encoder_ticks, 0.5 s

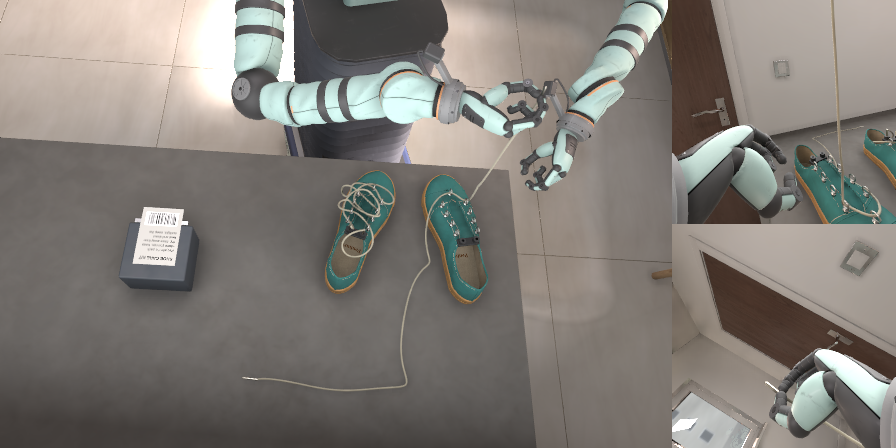R joints 62 29 -33 100 50 -22 126, 555 67 423, -7 94 33, 99 9 -6, 0, tips 14 32 90, 16 43 92, 6 37 53. L joints 58 68 -59 104 73 -19 60, 564 141 157, 10 -69 -72, -95 15 -27, 7, tips 15 -25 91, 15 -53 92, 5 -36 62. Torso joints 251. Base. Camera 917 -356 1014, -36 14 -92, 23 97 6
2757,2374,1676,3180,2618,1796,3480,0,14,32,90,16,43,92,6,37,53,2705,2817,1372,3229,2882,1832,2729,7,15,-25,91,15,-53,92,5,-36,62,251,0,0,2048

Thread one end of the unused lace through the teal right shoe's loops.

2757,2373,1679,3184,2616,1791,3482,0,15,37,88,17,38,89,6,37,53,2687,2755,1410,3268,2671,1555,2987,6,15,-26,91,15,-53,92,5,-36,61,250,0,0,2048
